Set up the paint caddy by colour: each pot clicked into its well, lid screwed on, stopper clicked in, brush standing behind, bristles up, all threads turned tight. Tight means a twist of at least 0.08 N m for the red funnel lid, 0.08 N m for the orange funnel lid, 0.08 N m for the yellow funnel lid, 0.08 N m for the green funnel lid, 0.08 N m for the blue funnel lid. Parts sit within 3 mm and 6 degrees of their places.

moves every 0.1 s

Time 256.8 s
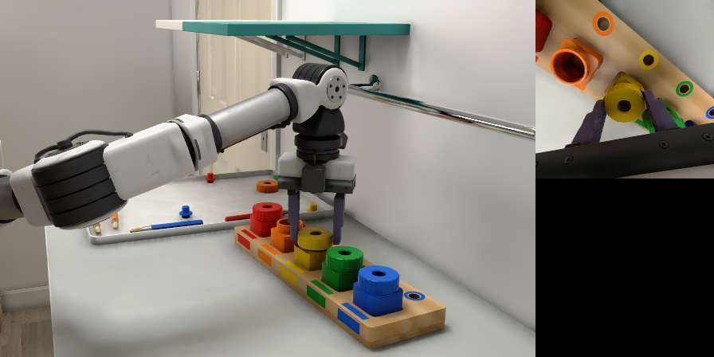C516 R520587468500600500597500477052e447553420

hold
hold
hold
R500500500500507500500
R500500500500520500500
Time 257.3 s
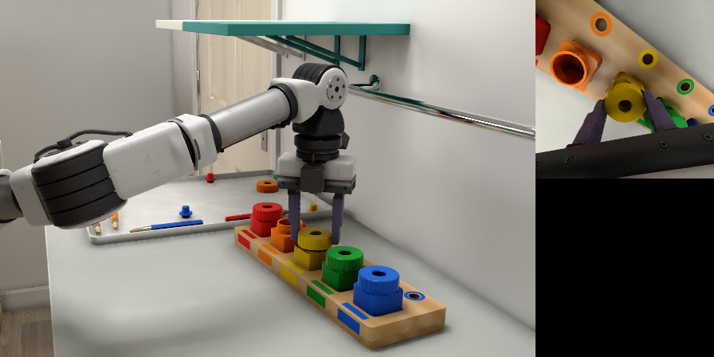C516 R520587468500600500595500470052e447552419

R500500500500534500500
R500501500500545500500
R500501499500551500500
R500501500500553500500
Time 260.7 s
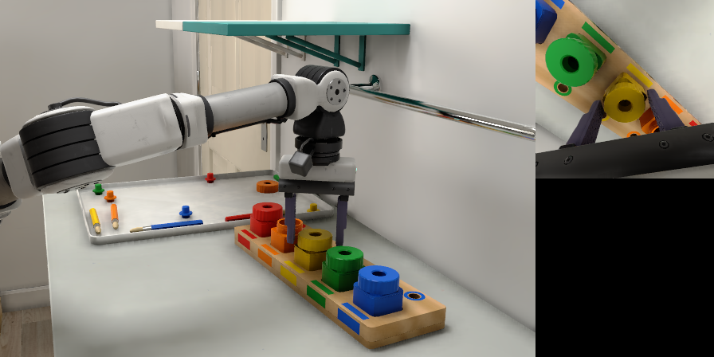C516 R520588468500600500400500503063e443543421

R500500500500443500500
R500500500500443500500
R500500501500443500500
R500500501500443500500
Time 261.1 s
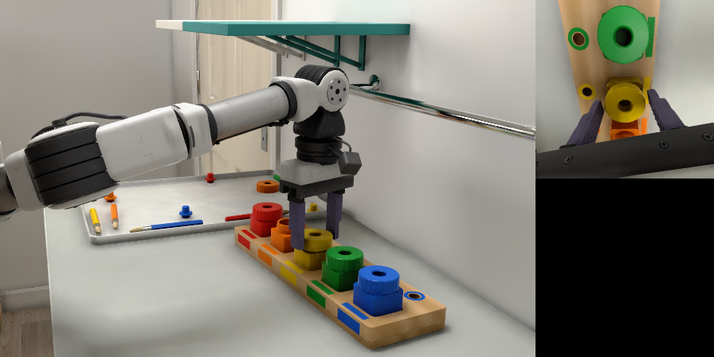C516 R520588468500600500430500428063e445547420

R500500500500443500500
R500499500500443500500
R500500500500443501500
R501500500500443500500
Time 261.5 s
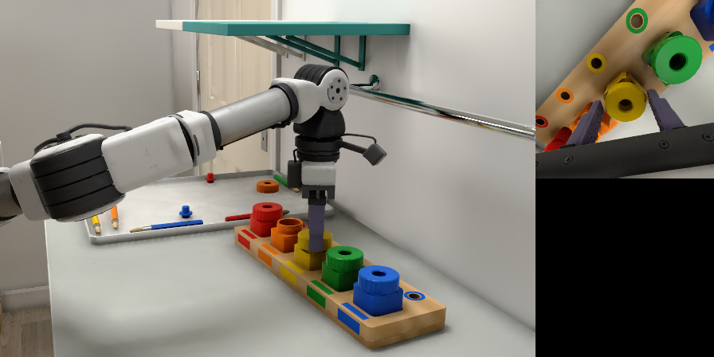C516 R520588468499600499506499400063e446551420

R500500500500443500500e500499500
R500500500500443500500
R500499500500443500500
R500500500501443501500
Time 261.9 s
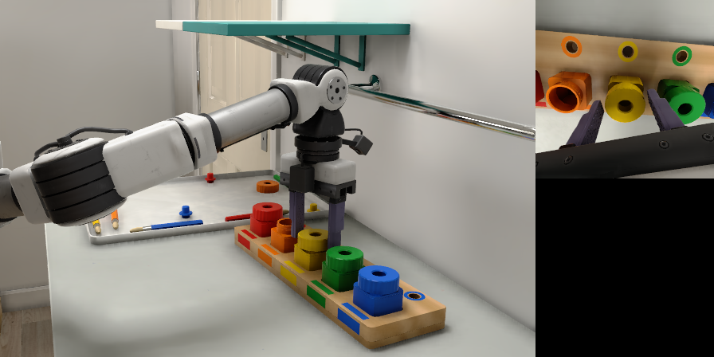C516 R520588468500600499578499437063e447552420

R500500500500445500500e498495500
R500500500500453500500
R500499499500463500497e499496500
R500500500500478500496
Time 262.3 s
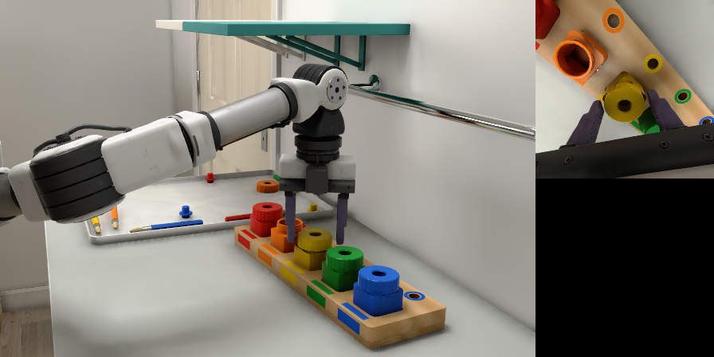C516 R520588468500600499600500495063e446551420

R500500500500492500500
hold
R500501500500500500497
hold
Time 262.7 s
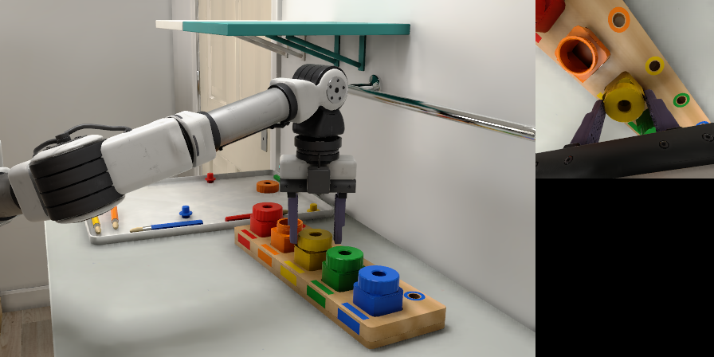C516 R520588468501600499600499498056e446551420

R500500500500501500497
hold
R500500500500500500497
hold
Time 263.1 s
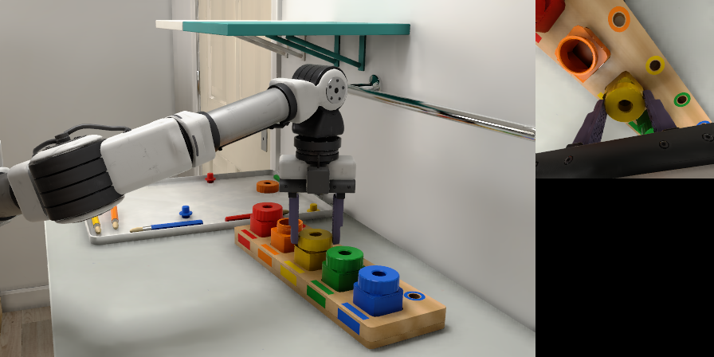C516 R520588468501600499600499498052e446551419

R501500500500502500500
R501500500500513500500
R501500500500527500500
R500500500500540500500
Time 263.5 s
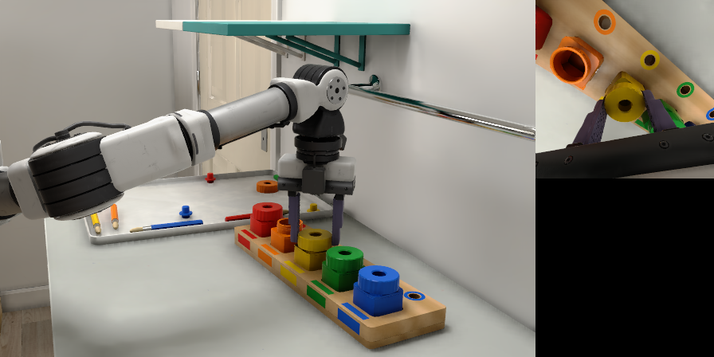C516 R520588468500600499596500472052e446550420

R500500500500549500500
R500500500500553500500
R500500500500554500500
R500501500500554500500
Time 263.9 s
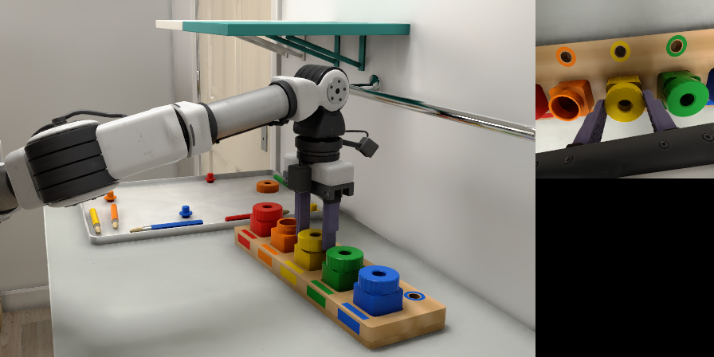C516 R520588468500600500549500413052e445546420

R500501500500554500500
R500501500499554500500
R500501500499554500500
R500501500500554500500
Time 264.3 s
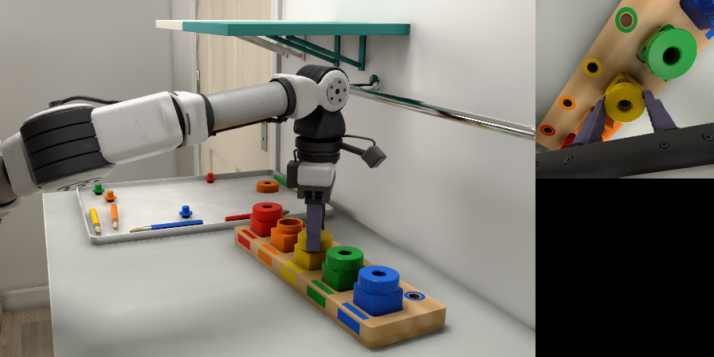C516 R520588468500600500473500404052e444542421

R500501500500554500500e500501500
R500501500500554500500
R500501500500554500500e499498500
R500501500499554500500e501503499
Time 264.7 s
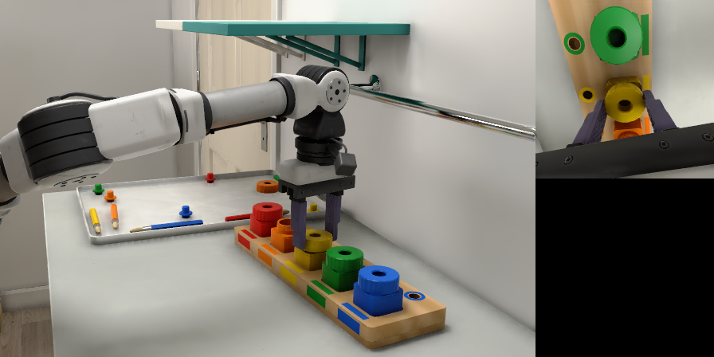C516 R520588468500600500413500451052e443541421

R500501500500553500500
R500501500500553500500e499497500
R500501500500553500500e501503499
R500501500500546500500
